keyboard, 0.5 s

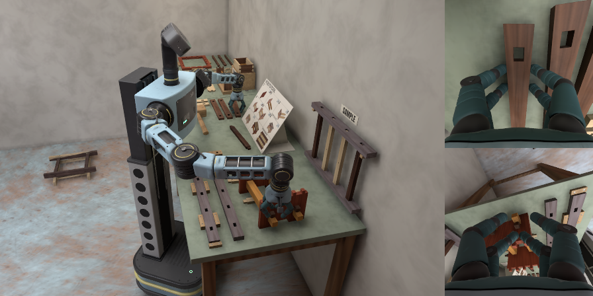R 182 815 897, 1 98 22, -100 0 4, 35, tips 18 -25 131, 19 25 131, -19 8 131, -19 -8 131. L 94 995 2068, 0 100 0, -100 0 -9, 34, tips 19 24 132, 19 -26 131, -19 -26 132, -19 25 132. Base. Camera 1010, 0 53 85, 100 0 0

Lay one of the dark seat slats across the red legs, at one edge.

R> x1 L> r12 x19 thumb -1 -26 -14 index 0 40 -25 middle 0 40 -26 ring 0 -39 -25
